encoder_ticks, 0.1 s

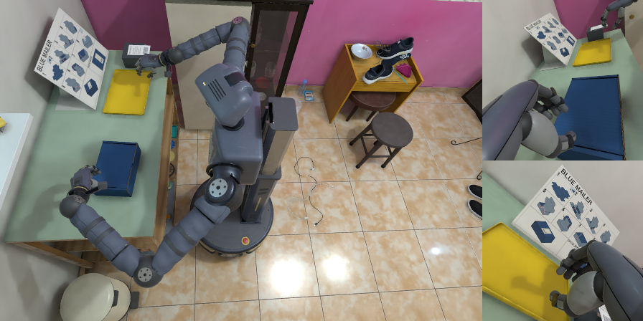R joints 59 104 -78 122 27 -25 64, 475 -475 121, 39 -10 -91, 92 0 40, 26, tips 15 26 124, 21 67 125, 4 68 125, -13 68 122, -27 71 109. L joints 67 47 -61 92 109 -60 -20, 547 109 154, -17 -36 -92, -51 83 -23, 33, tips 15 -25 124, 21 -71 125, 4 -74 125, -12 -74 121, -27 -76 109. Torso joints 604. Base. Camera 88 562 1184, -8 -47 -88, -100 1 8
2723,3234,1163,3440,2352,1764,2778,26,15,26,124,21,67,125,4,68,125,-13,68,122,-27,71,109,2815,2579,1357,3098,3293,1360,1823,33,15,-25,124,21,-71,125,4,-74,125,-12,-74,121,-27,-76,109,604,0,0,2048

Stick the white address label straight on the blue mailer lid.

2777,3264,1077,3357,2240,1889,2843,27,15,26,124,21,68,125,4,68,125,-13,69,122,-27,70,109,2847,2539,1344,3063,3281,1311,1746,32,15,-23,125,21,-71,126,4,-72,126,-12,-72,121,-27,-74,109,604,0,0,2048
